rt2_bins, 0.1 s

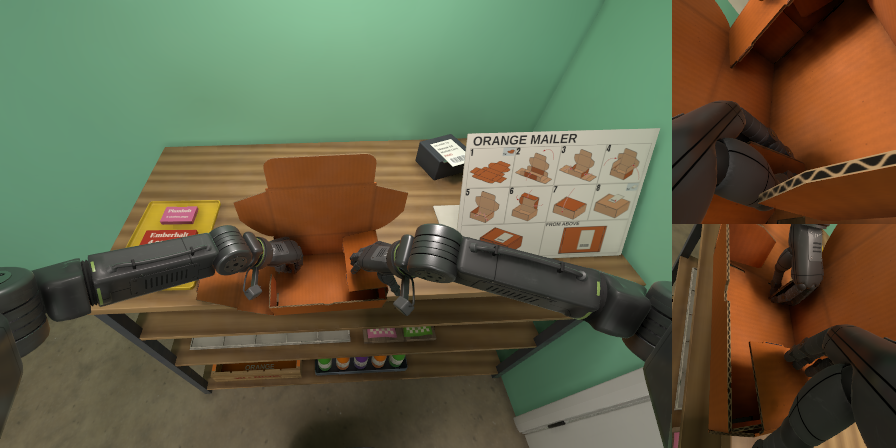R 440 -100 89, 9 -14 -99, 62 78 -5, 81, tips 12 -10 103, 17 89 104, 5 90 106, -11 90 102, -23 88 86. L 522 80 15, 17 0 -98, -43 90 -8, 0, tips 12 -34 103, 17 -45 105, 2 -42 104, -10 -42 101, -24 -40 91. Base. Head -3 49. Camera 129 -4 631, 65 -3 -76, -5 -100 0

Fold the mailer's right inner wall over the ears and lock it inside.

0 126 130 127 130 124 115 2 128 128 128 128 128 128 128 128 128 128 128 128 128 128 128 128 128 128 128 128 128 255 128 128 128 128 128 128 128 127 129 128 128 128 128 128 128 128 128 128 128 128
